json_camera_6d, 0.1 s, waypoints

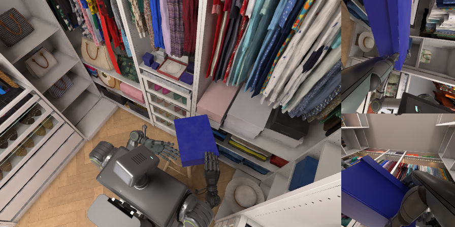R 224 281 1261, -3 -82 57, -6 -57 -82, 113, tips 17 -10 147, 25 125 148, 4 115 151, -15 116 146, -33 117 126. L -43 247 1212, 36 41 -83, -85 -21 -48, 35, tips 66 -123 88, 31 -171 115, 6 -182 122, -21 -172 116, -47 -143 105. Camera 2107, -5 -51 -86
{"right": {"position": [0.224, 0.281, 1.261], "rotation": [-0.998, 0.063, 0.031, -0.061, -0.566, -0.822], "gripper": 0.113, "thumb": [0.017, -0.010, 0.147], "index": [0.025, 0.125, 0.148], "middle": [0.004, 0.115, 0.151], "ring": [-0.015, 0.116, 0.146], "little": [-0.033, 0.117, 0.126]}, "left": {"position": [-0.043, 0.247, 1.212], "rotation": [0.377, -0.885, -0.274, -0.852, -0.215, -0.477], "gripper": 0.035, "thumb": [0.066, -0.123, 0.088], "index": [0.031, -0.171, 0.115], "middle": [0.006, -0.182, 0.122], "ring": [-0.021, -0.172, 0.116], "little": [-0.047, -0.143, 0.105]}}

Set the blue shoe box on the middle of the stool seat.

{"right": {"position": [0.205, 0.295, 1.334], "rotation": [-0.991, 0.131, -0.016, -0.060, -0.561, -0.826], "gripper": 0.097, "thumb": [0.019, 0.018, 0.151], "index": [0.024, 0.113, 0.152], "middle": [0.005, 0.105, 0.150], "ring": [-0.015, 0.110, 0.147], "little": [-0.033, 0.117, 0.125]}, "left": {"position": [-0.063, 0.280, 1.275], "rotation": [0.382, -0.882, -0.275, -0.855, -0.224, -0.468], "gripper": 0.036, "thumb": [0.066, -0.123, 0.088], "index": [0.032, -0.170, 0.116], "middle": [0.005, -0.181, 0.122], "ring": [-0.021, -0.172, 0.116], "little": [-0.048, -0.146, 0.101]}}
